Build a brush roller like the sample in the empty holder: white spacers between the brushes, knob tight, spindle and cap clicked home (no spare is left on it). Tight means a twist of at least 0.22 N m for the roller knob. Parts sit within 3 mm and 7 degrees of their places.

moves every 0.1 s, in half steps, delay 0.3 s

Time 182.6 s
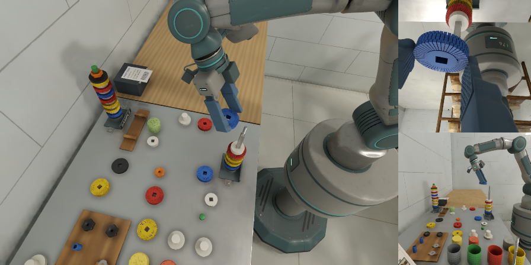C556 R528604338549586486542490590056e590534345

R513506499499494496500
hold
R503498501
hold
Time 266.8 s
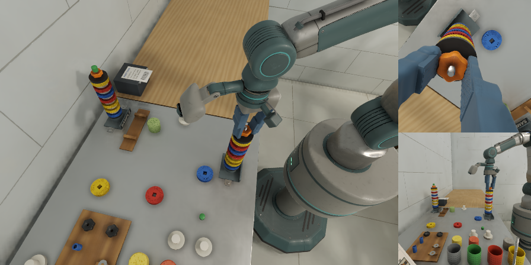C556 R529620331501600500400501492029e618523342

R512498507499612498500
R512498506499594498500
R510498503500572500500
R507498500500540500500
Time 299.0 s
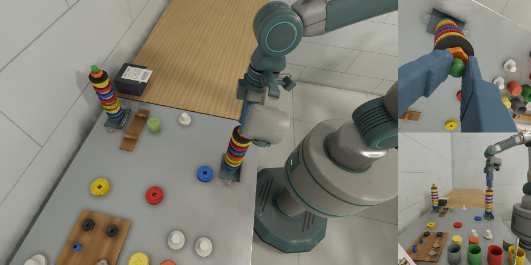C556 R533614329499598481491481402016e624522344

hold
hold
hold
hold
R500494500
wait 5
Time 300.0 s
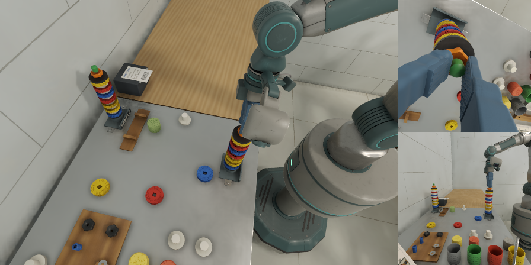C556 R533615329499598481491481402016e624522344

R502498500
hold
hold
hold
R502498500500500500528
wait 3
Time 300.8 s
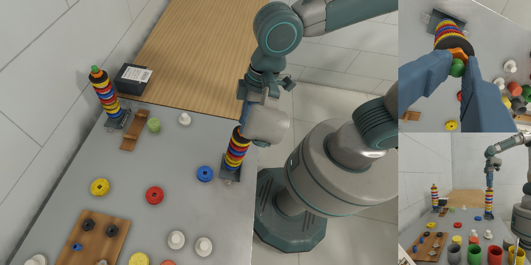C556 R533615329499598481491481402016e624522344

hold
hold
R502492500
R502478498
R503460496
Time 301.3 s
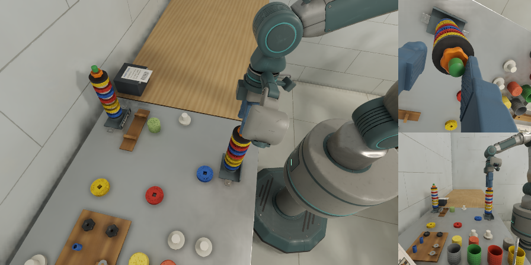C556 R533615329499598481491481402045e624522344

R510442497
R524432497498498498500
R550434498
R566442498498500498500
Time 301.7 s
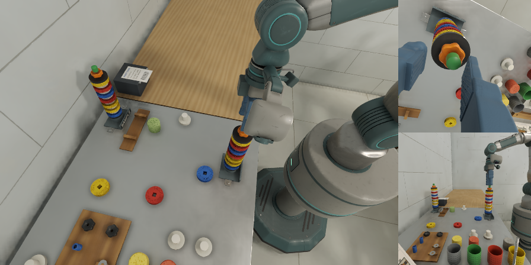C556 R533607328499598481491481402045e626522344

R568448498500504498500
R554458499
R538474499502500500500
R524488501500498502500
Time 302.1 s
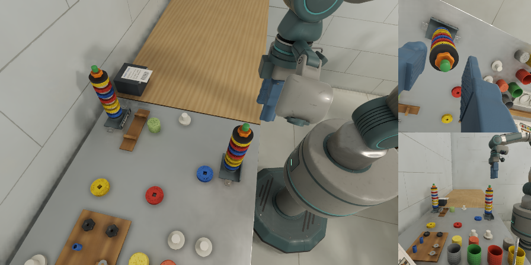C556 R545595327500598480491480402045e639520345

R512494500
hold
R502498500
hold
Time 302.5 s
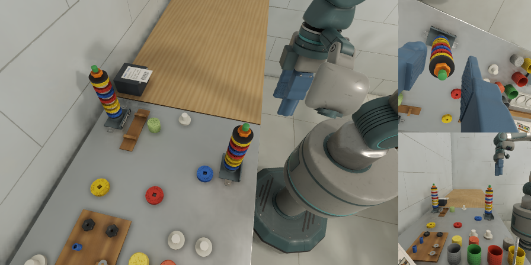C556 R550591327499598480491480402045e645520345

hold
hold
hold
hold
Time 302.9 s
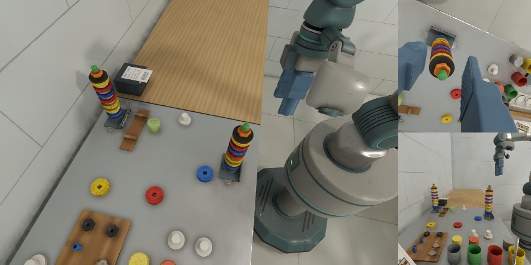C556 R550591327499598480491480402045e645520345

hold
hold
hold
hold
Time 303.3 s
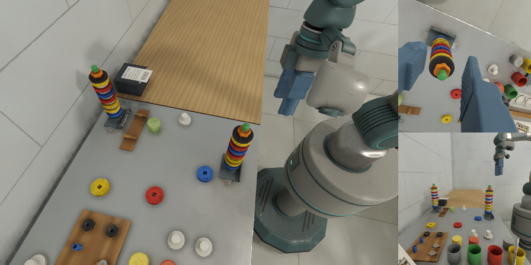C556 R550591327499598480491480402045e645520345

hold
hold
hold
hold
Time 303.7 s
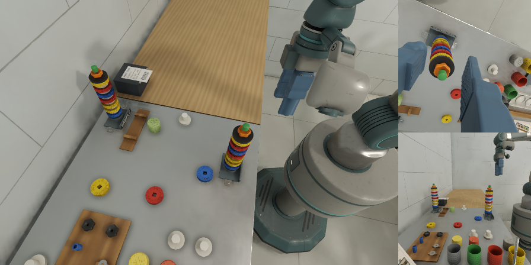C556 R550591327499598480491480402045e645520345

done
